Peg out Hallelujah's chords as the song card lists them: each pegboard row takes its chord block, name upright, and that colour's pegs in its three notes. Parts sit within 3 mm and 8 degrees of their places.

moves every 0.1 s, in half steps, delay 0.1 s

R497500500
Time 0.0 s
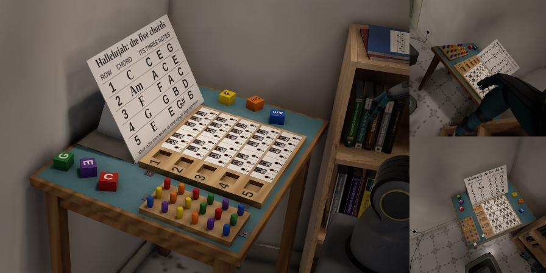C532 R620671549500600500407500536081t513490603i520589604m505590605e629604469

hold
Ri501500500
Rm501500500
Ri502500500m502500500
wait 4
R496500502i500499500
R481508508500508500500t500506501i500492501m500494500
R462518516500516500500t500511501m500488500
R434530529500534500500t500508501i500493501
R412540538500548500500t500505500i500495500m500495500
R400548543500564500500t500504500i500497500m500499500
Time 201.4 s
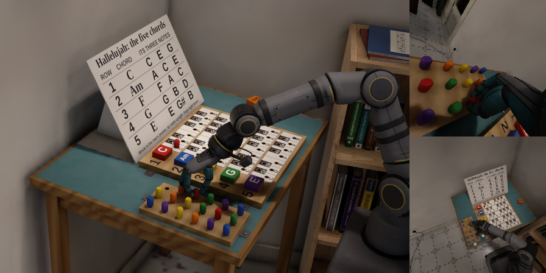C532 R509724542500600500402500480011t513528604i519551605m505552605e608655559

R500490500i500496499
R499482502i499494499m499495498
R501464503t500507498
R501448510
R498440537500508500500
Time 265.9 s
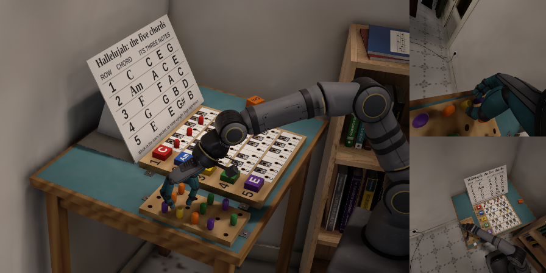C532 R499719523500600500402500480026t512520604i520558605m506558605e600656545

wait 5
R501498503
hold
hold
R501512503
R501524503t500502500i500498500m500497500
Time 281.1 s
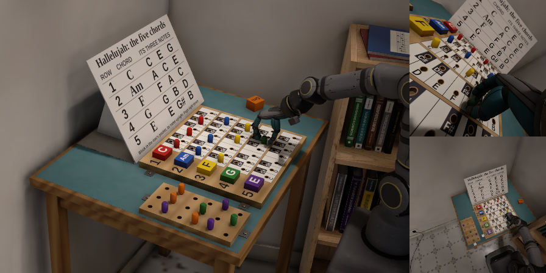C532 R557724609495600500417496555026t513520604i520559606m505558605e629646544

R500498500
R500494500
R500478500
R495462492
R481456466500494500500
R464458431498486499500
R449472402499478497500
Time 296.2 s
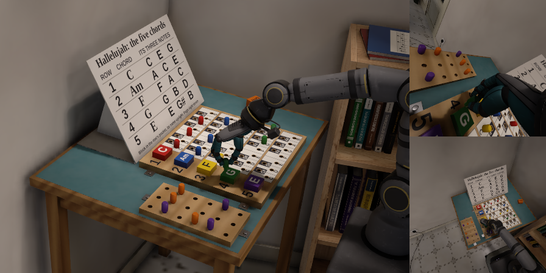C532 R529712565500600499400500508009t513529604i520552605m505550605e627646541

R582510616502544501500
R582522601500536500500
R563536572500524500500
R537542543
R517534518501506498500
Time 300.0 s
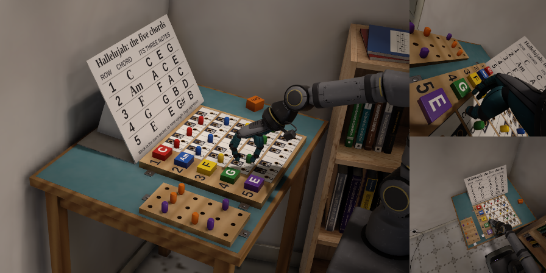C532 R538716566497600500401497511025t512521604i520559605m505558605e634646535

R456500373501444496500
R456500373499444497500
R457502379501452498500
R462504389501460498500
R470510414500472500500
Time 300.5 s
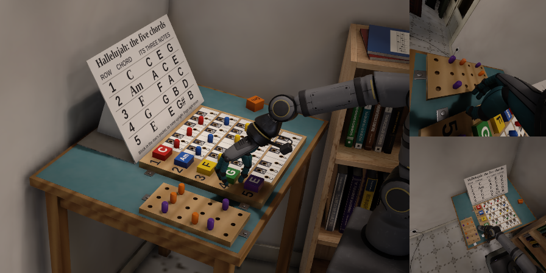C532 R530716543500600500403500477025t512521604i520559605m505558605e629646538

R479516441500482500500
R489514469
hold
hold
R500502500
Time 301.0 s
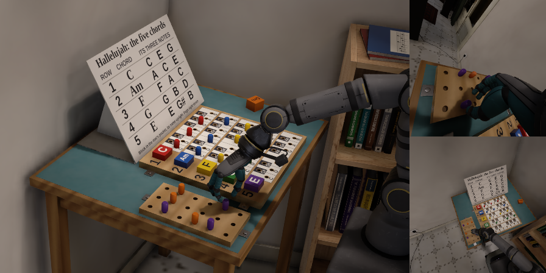C532 R527719533500600500405500467025t512521604i520559605m505558605e624646540

hold
hold
hold
R499512502
R499522502t501503500i500498500m500498500
R500530500498500499500t501505500i500496500m500495500
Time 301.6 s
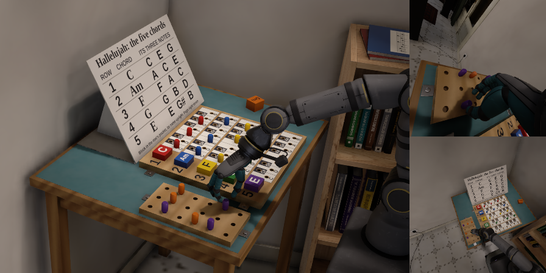C532 R526719533500600500405500467025t512521604i520559605m505558605e624646540

R500526500
R500520500t500504500i500496500m500495500
Rt500504500i500496500m500495500
Ri500496500
Rt500501500i499500500m500499500
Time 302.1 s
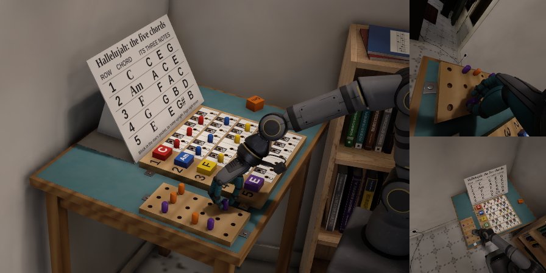C532 R526724533500600500405500467014t513526604i520553605m505552605e622647541

Rt500504499i499499500m500499499
R501498503t500508497i499498499m500497498
R501492503m500496498
R501482503t500508498i500496499m500494498
R501464503t500506498i500497499m500495498
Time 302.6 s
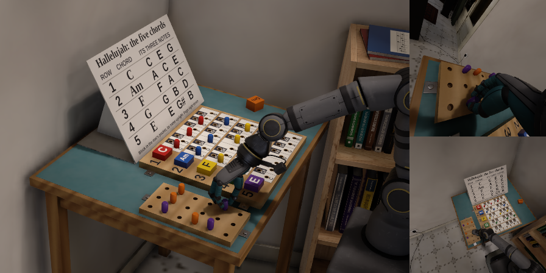C532 R527724533500600500405500467010t513529604i519551605m505551605e622647541

R505448508t500505499
R521440533500506500500
R539442561500514500500i500499500m500496499
R559460589500522500500
R569478602500528500500
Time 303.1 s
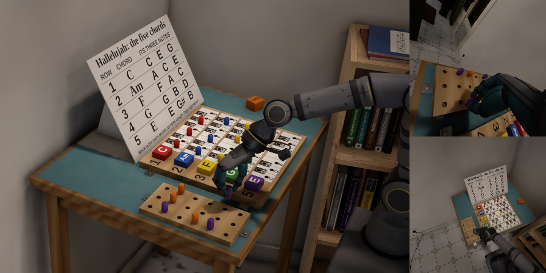C532 R529715537500600500405500470010t513528604i520550605m505551605e628646538

R576492611500534500500t500508498i499497499m500495498
R578498615501538498500t500509497e547504464
R578500615499540497500m499494497e538506463
R578500615499538497500
R578502615501538498500
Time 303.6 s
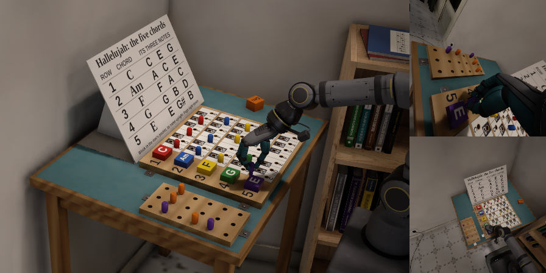C532 R544712558500600500400499493009t513529604i520551605m506551605e639646531

R578504615501534498500
R573514607501530498500
R565524595500524500500
R545538567
R526542541501508498500
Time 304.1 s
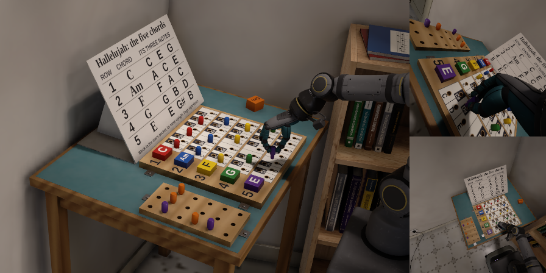C532 R560714580500600500401500516009t513529604i519551605m505550605e642647528

R510534518
Rt500505499i500498500m500496499
hold
hold
Rt500506498
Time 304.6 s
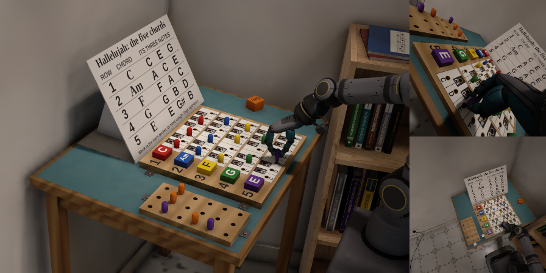C532 R563719585500600500402500519010t513528604i520551605m505551605e641646530

hold
hold
R500504500
R498506499
R498508499
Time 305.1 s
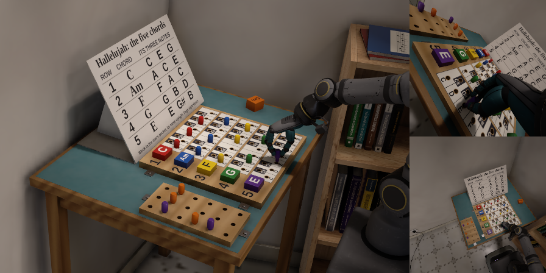C532 R563720585500600500402500519010t513528604i520551605m505551605e641646530

R498510499
R499510502
R499512502t500507498i500497499m500495498
hold
hold
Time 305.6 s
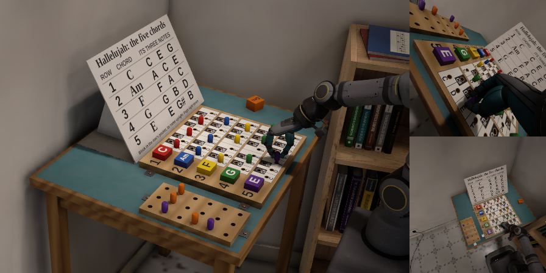C532 R563721585500600500402500519010t513528604i520551605m505551605e640646531

R500502500
R500502500
hold
hold
R502506501498500506500
R503512502497500512500
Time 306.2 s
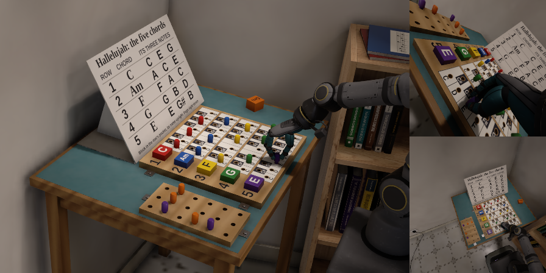C532 R563722585500600500402500519009t513528604i520550605m505550605e640646531

R505514503497500512500
R502510504t500505499m500496499
Rt500502500i500499500m500499500
Rt500499500i500501500m500501500
R500500500t500499500i500502500m500502500
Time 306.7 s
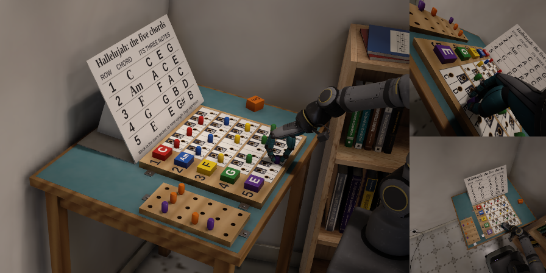C532 R564724585494600499402495519010t513528604i520550605m505551606e641646532

R500496500t500498500i500503500m500502500
R498478499t500498500i500503500m500503500
R493460493500498500500t500494500i500506500m500506500
R475452465500490500500
R455458433501482498500i500504500
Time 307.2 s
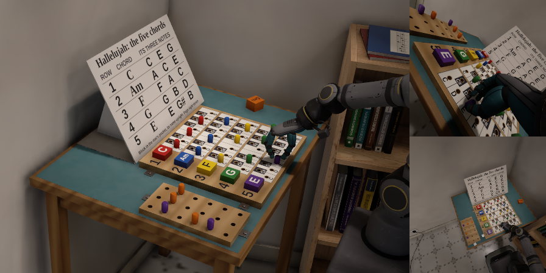C532 R563720584494600499402495519020t513524604i520555605m505556606e642647531

R436472404501470496500
R427486385501462496500t500499500
R421496379501456496500
R420498377502452497500
R420500377502454497500
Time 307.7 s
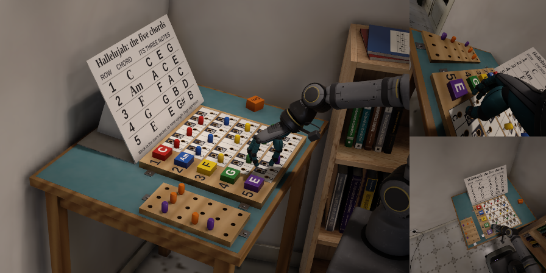C532 R550716564498600499400497496025t513521604i520558605m505558606e642647530

R420500377502456497500m501500499
R420500377501464498500
R421500375500472500500
R421500375
R422500378
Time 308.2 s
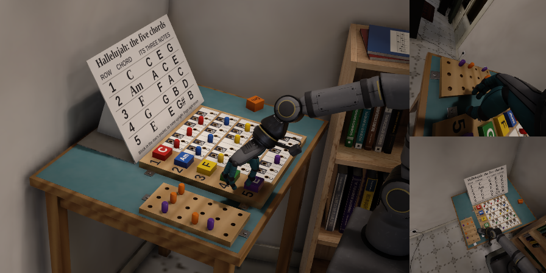C532 R534716539500600500405500470025t513520604i520558605m506558605e632646536

R423500380
R427502388499498502500
R442510410
R459516438
R477516466
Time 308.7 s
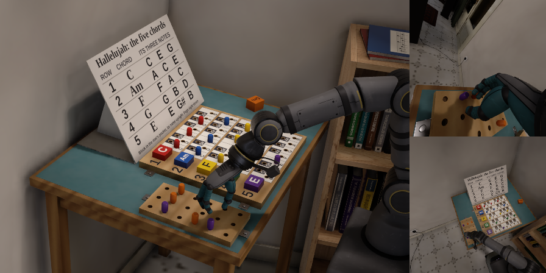C532 R519717517500600501406501467025t513520604i520558605m506558605e618648540

hold
hold
hold
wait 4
R501512503
R501524503t500503500i500498500m500498500
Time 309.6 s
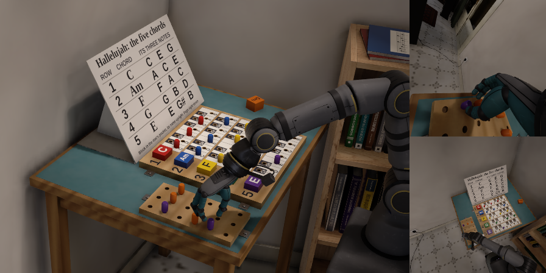C532 R517719514500600500406500467025t513520604i520558605m506558605e615649540

R501530503t500505500i500496500m500496500
R502528501
R502520501t500504500i500496500m500496500
R499512502t500504500i500496500m500496500
Rt500504500i500496500m500496500
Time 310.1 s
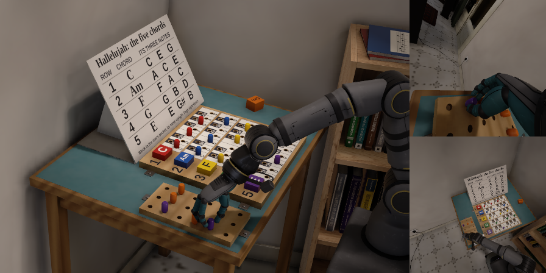C532 R517724514500600500406500467017t513525604i520554605m506554605e613649541

Rt500502500i499499500m500499500
R499498502t500506498i499498499m499498499
R502496501t501510497i499496499m499496499
R502490501m500496498
R502482501i499495498m500495498
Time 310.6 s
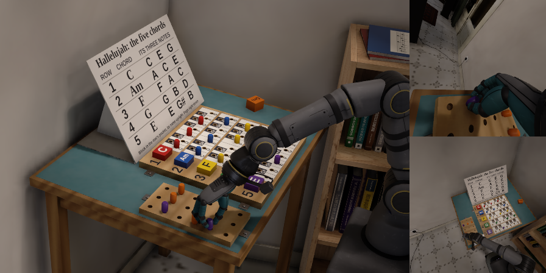C532 R517724514500600500406500467010t513529604i520551605m505552605e613649541

R501464503t500509497i499494498m500495498
R500446512498502499500
R504438541498508499500i499495499
R510442576500514500500
R517460609500522500500
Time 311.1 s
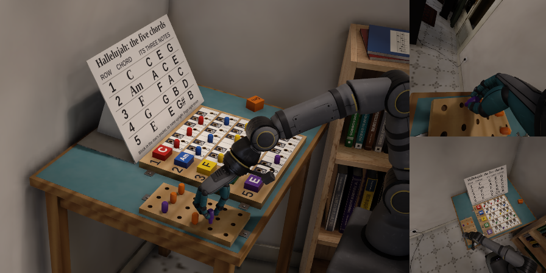C532 R517717516500600500405500468009t513529604i520550605m505551605e616648540

R520480627500528500500
R521492636500534500500
R524498640501538498500
R528500640501540498500
R534500639501542498500
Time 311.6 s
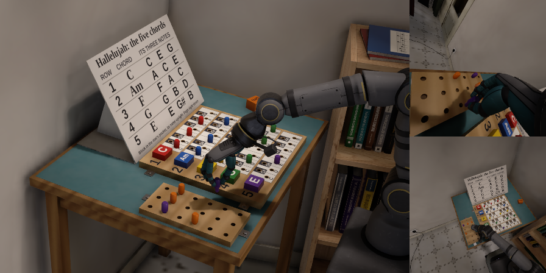C532 R521712540500600500401499488009t513529604i520550605m505551605e623647540

R540500636500544500500
R550500633500546500500
R559500629500548500500
R567500625501548498500
R575500620501546498500
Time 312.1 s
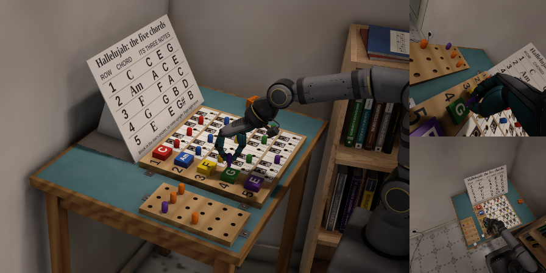C532 R530712567500600499402500518009t513529604i520550605m505551605e628646540

R581500614501544498500
R588498610500544500500
R594500604500542500500
R598500602500538500500
R598502599501534498500
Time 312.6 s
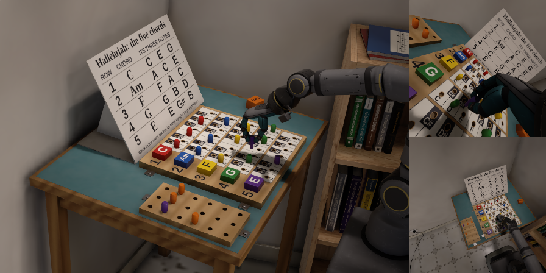C532 R549712592499600499414500550009t513529604i520550605m505551605e635646536

R591512595501530498500
R581524584501524498500
R559538560501516498500
R536542536
R515534517
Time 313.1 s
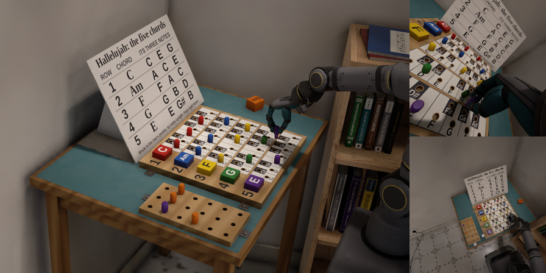C532 R565715608500600500424500564009t513529604i520550605m505551605e636646536

hold
hold
hold
R498502499
hold
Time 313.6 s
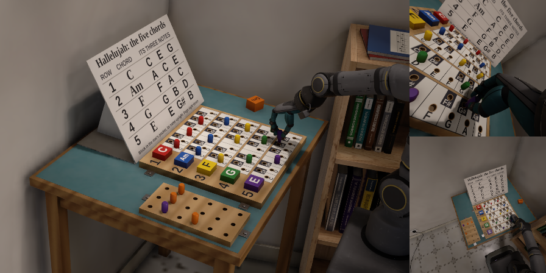C532 R567719610500600500424500566009t513529604i520550605m505551605e635646538

hold
R499500502
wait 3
R501500498505500508500
R503502495510500514500
R505502496510500514500
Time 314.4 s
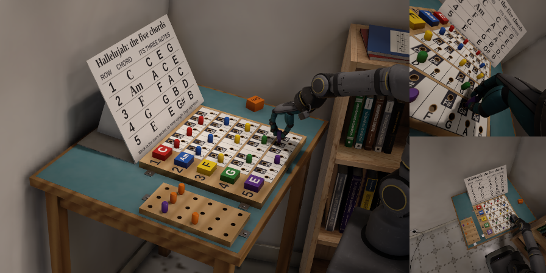C532 R567720609498600501424498565009t513529604i520550605m505551605e636646538

R504504498
R502506501
R500508500
R500512500
R500512500
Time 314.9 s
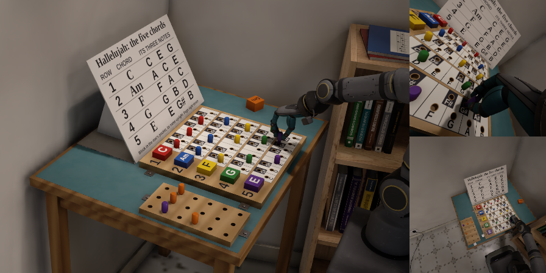C532 R568721609494600505425492565009t513529604i520550605m505551605e638646536

R499510502
hold
hold
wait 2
R500506500
R500512500
